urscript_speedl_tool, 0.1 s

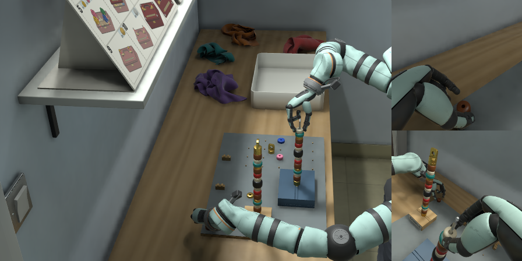R 254 929 1442, 2 91 -42, -100 -1 -7, 8, tips 13 24 104, 13 52 105, 5 37 53. L -23 1134 1283, 21 81 54, 93 0 -36, 23, tips 12 -15 104, 12 -64 105, 6 -37 62. Base. Camera 1176, -3 54 84, 100 5 0

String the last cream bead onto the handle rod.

speedl(in_tool([-0.104, 0.010, -0.031, 0.12, -0.19, -0.33]), a=5) # right
rq_move(226) # right
set_thumb([0.000, 0.000, 0.000]) # right
set_index([0.000, 0.000, 0.000]) # right
set_middle([0.000, 0.000, 0.000]) # right
speedl(in_tool([-0.043, 0.001, 0.042, -0.02, -0.06, -0.01]), a=5) # left
rq_move(203) # left
set_thumb([0.001, -0.012, 0.000]) # left
set_index([0.000, 0.000, 0.000]) # left
set_middle([0.000, 0.000, 0.000]) # left
set_base([0.000, 0.000, 0.00])
